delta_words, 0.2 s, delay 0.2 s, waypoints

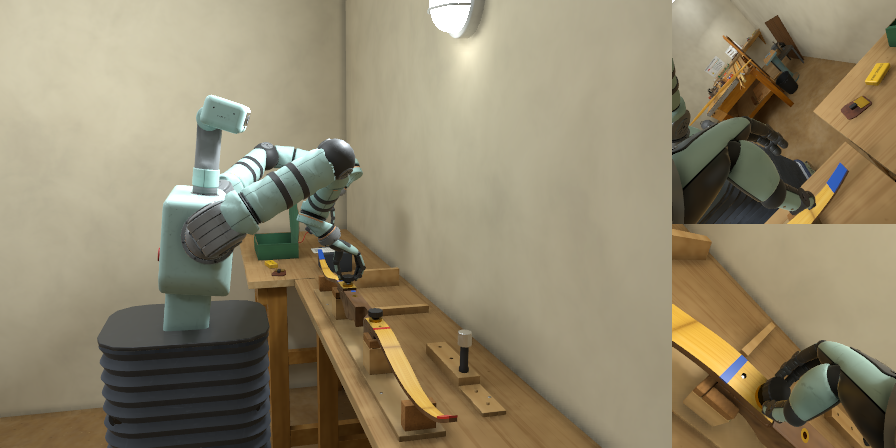R 29 443 1595, -1 100 0, 98 1 17, 26, tips 12 20 104, 18 58 105, 3 59 105. L -52 365 2006, 1 100 1, 98 -1 17, 58, tips 13 -4 105, 17 -74 105, 3 -75 106. Base. Camera 583, 0 18 98, 100 1 0

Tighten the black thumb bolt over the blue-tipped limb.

R up 1 near 1 cw 55 tipright 1 close 14t503519494i499488496m500493497 L near 1 tipaway 0 open 1t500500500i500500500m500500500 B500501500
